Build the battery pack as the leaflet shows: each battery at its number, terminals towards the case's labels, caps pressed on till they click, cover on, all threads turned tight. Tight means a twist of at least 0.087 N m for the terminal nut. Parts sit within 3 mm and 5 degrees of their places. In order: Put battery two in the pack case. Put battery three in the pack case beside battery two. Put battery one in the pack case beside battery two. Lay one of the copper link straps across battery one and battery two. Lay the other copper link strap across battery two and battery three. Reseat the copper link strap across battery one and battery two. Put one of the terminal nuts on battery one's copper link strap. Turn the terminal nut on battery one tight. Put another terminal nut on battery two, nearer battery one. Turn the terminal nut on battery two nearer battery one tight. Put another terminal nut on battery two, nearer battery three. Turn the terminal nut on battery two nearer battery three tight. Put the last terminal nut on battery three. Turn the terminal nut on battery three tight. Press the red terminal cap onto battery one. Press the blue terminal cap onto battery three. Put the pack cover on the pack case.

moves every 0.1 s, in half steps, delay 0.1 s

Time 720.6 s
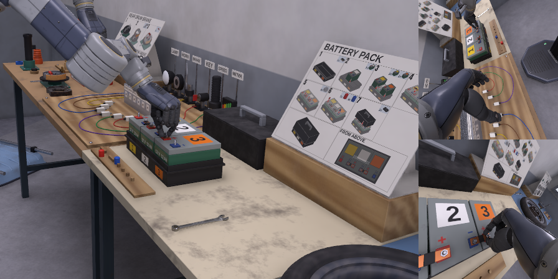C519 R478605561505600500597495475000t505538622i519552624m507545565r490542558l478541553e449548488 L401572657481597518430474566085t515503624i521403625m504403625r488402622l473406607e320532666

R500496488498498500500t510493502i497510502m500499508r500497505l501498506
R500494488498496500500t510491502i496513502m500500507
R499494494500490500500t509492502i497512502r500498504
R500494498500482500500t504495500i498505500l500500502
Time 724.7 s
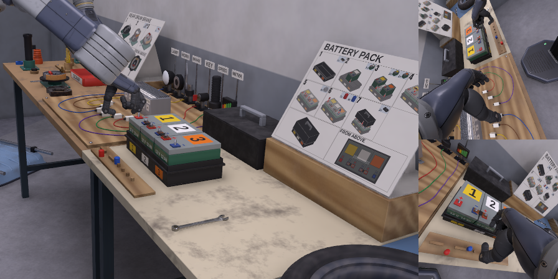C519 R446598573500600500595500532024t516519607i517571608m507544574r490540566l479539560e452544492 L401571657481597518430474566085t515503624i521403625m504403625r488402622l473406607e320532666

R437548526500480500500i500499500e490524537
R461570514500482502500t500499500e491516517
R481580505502484502500t500503500e493508503
R494576499502488500500t500502499i501497499r500500499l500500499e496506499
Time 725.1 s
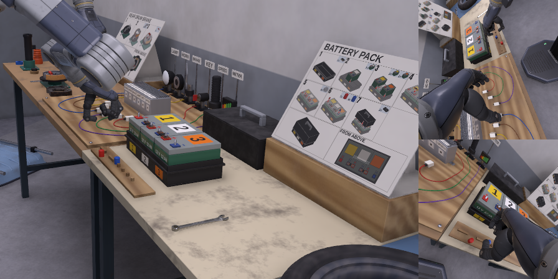C519 R431609579500600500589500546018t517523606i517568608m507544574r490540566l479539560e450550501 L401571657481597518430474566085t515503624i521403625m504403625r488402622l473406607e320532666

R500556498502492500500t500502500i500499500r500500501l501500500
R500536498500494500500t500502499i500497499r500500499
R498518498500496500500t500501501i499501501r500500501
hold
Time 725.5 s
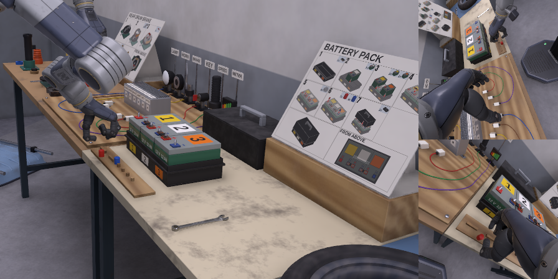C519 R431622579500600500585500552015t517526606i517566607m507544574r490540566l479539560e449551501 L401571657481597518430474566085t515503624i521403625m504403625r488402622l473406607e320532666

hold
R500498498i500501500
R500502498
R500514498
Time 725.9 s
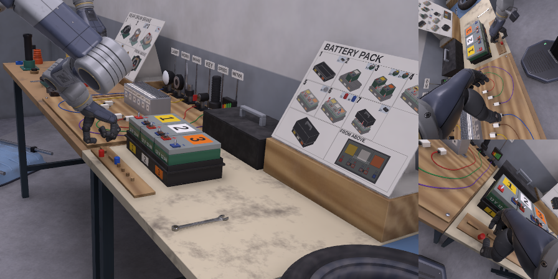C519 R431623579500600500585500553014t517526607i517567608m507544574r490540566l479539560e449551501 L401571657481597518430474566085t515503624i521403625m504403625r488402622l473406607e320532666

R500526498
R500530498
R500528498
R500522498
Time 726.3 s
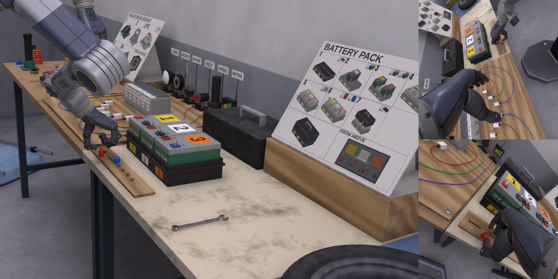C519 R431628579500600500585500553015t517526607i517568608m507544574r490540566l479539560e448552501 L401571657481597518430474566085t515503624i521403625m504403625r488402622l473406607e320532666

R498518498
R498510498
hold
hold
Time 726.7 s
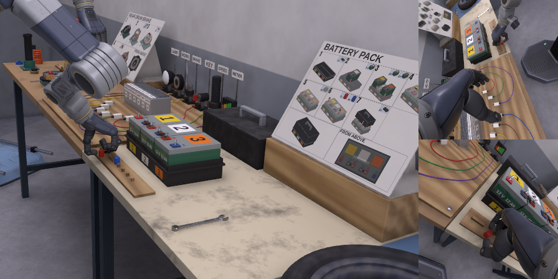C519 R431632579500600500585500553015t517526607i517568608m507544574r490540566l479539560e447554501 L401571657481597518430474566085t515503624i521403625m504403625r488402622l473406607e320532666

R498502500t500505500i500496500
Ri501495500
Ri501495500
R500500498i501495500
Ri500495500
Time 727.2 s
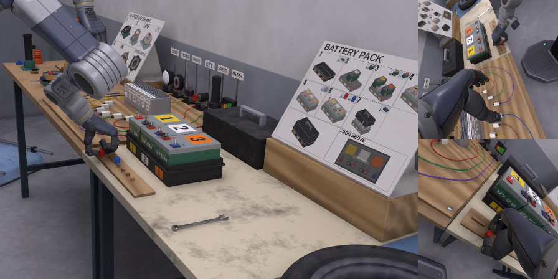C519 R431632579500600500585500553008t517531607i518563608m507544574r490540566l479539560e447554501 L401571657481597518430474566085t515503624i521403625m504403625r488402622l473406607e320532666

R498498498t500501500i500495500
R498490498t500503500i500495500
R498482498t501502498i501497498r500500499
R500472498t502509494i502491494m500500498r500500497l500500498e510488502
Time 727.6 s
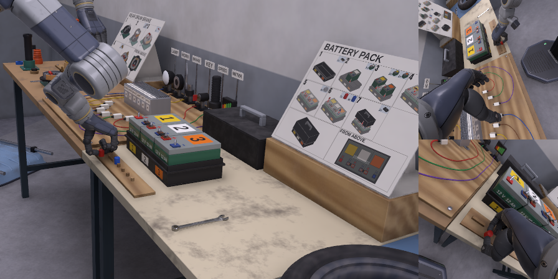C519 R431631579500600500585500553005t517532607i518559609m507544574r490540566l479539560e447554501 L401571657481597518430474566085t515503624i521403625m504403625r488402622l473406607e320532666

R500462498t502516491i503486490m500500497l500500497e514482502
R500444500500498500500t502517491i503484490m500500497r500500497
R500426500500496500500t501518490i503482489m500500497r500500497l501500497
R504412503500496500500m500500497r500500497
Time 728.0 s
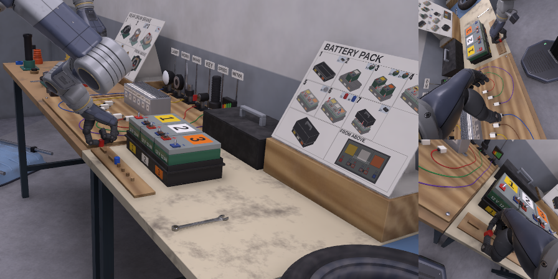C519 R431622579500600500585500553003t518533606i519558608m507544571r490540563l479539557e450550501 L401571657481597518430474566085t515503624i521403625m504403625r488402622l473406607e320532666

R513410510500496500500m500500497r500500497l501501498e524468502
R532430530500494500500i503482488m500500497r500500497l500500498e526468514
R550452551500492500500e522470524
R563474563500492500500m500500497r500501497l500500498e519474530
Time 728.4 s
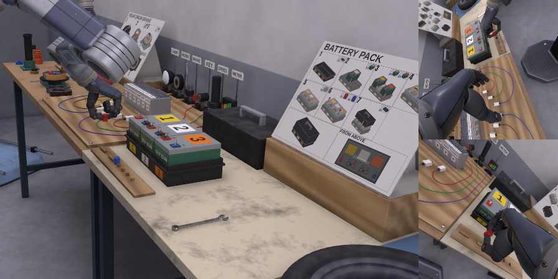C519 R436604584500600500582500557003t518533607i519558608m507544567r490540560l479539554e456542503 L401571656481597518430474566085t515503624i521403625m504403625r488402622l473406607e320532666

R568490566500492500500e517476533
R563498559500494500500m500500497l500501498e513482533
R553500549502496498500e509486530
R537504534502496498500m500501498r499501499l500501499
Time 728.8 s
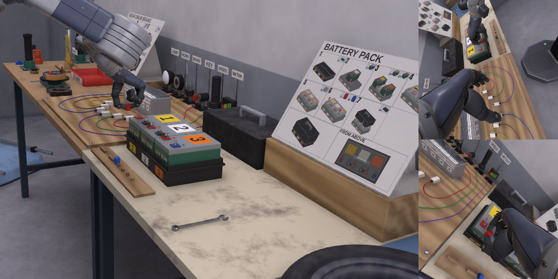C519 R450601599500600499579501561003t518533607i518558609m507544564r491541557l479540552e459538510 L401572657481597518430474566085t515503624i521403625m504403625r488402622l473406607e320532666

R521506520
R509504508
Rr500502499l500501499
hold
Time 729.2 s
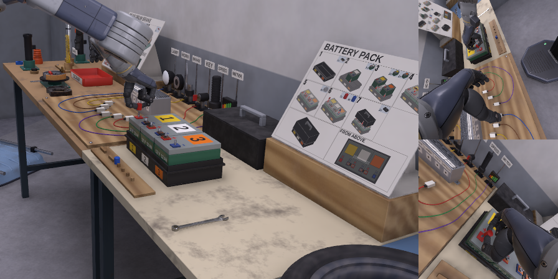C519 R454602603500600500578500562004t518533607i518558609m507545563r490541557l478541551e459538512 L401571657481597518430474566085t515503624i521403625m504403625r488402622l473406607e320532666

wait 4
R499500496
hold
hold
hold
R498502500503500494500
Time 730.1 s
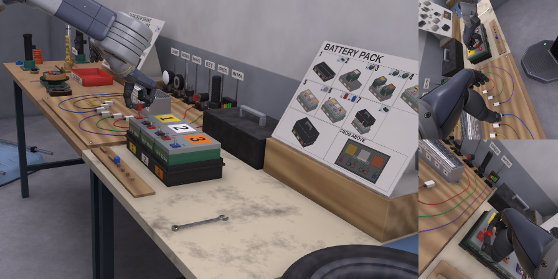C519 R454603603500600500578500562004t518533607i518558609m507545563r490543556l478542550e459538512 L401571657481597518430474566085t515503624i521403625m504403625r488402622l473406607e320532666

R498506500506500489500
R496512499506500491500
R498516498
R498516498
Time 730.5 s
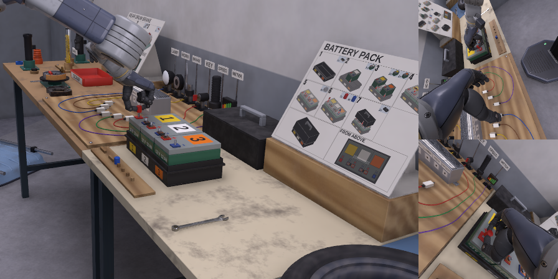C519 R454605603506600503578493562004t518533607i518558609m507545563r490543556l478542550e457540511 L401571657481597518430474566085t515503624i521403625m504403625r488402622l473406607e320532666

R500514498
R500508498
hold
hold
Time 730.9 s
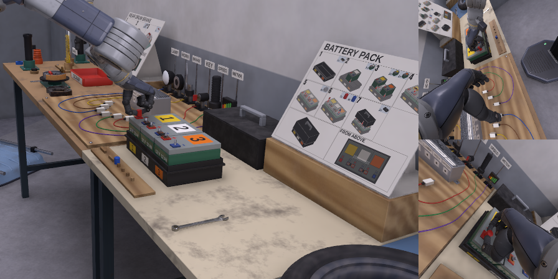C519 R454607603506600503578493562004t518533607i518558609m507545563r490543556l478542550e457542511 L401571657481597518430474566085t515503624i521403625m504403625r488402622l473406607e320532666

R498506498
R498514498
R499516496
R499520496e498502502
R501520496
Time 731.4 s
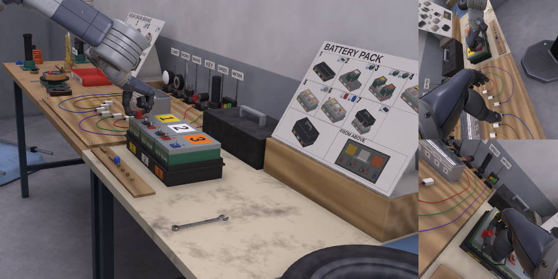C519 R454608603506600504578492562004t517533606i518559608m507545563r490543556l478542550e456542511 L401571656481597518430474566085t515503624i521403625m504403625r488402622l473406607e320532666

hold
hold
hold
R500512498
R500506498
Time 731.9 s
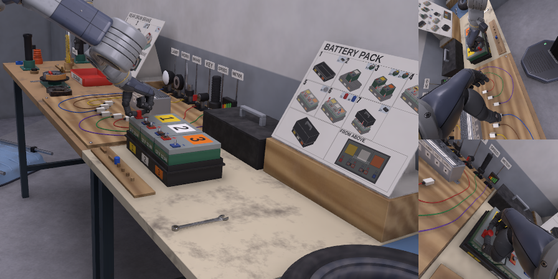C519 R454608603506600504578492562004t517533606i518559608m507545563r490543556l478542550e456542511 L401571656481597518430474566085t515503624i521403625m504403625r488402622l473406607e320532666

R500500498
R501496496
R501494496
hold
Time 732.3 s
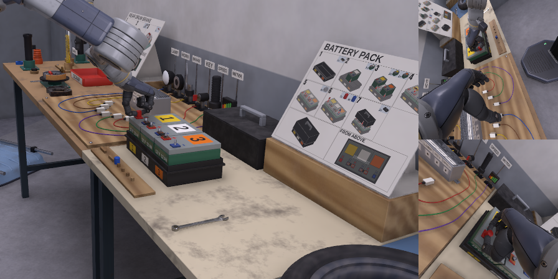C519 R454608603506600503578493562004t517533606i518558608m507545563r490543556l478542550e456542511 L401572657481597518430474566085t515503624i521403625m504403625r488402622l473406607e320532666

hold
Rt502519489
Rt502514492i503486491
R500498498t501505498i501495498
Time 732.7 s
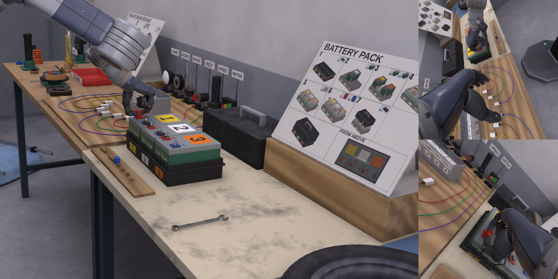C519 R454608603506600503578493562004t517533607i518558609m507545563r490543556l478542550e456542511 L401571657481597518430474566085t515503624i521403625m504403625r488402622l473406607e320532666

R500500498t500499500i500501500
Rt500497500i500502500
Rt500496501i500504500
Rt500495501i500504500
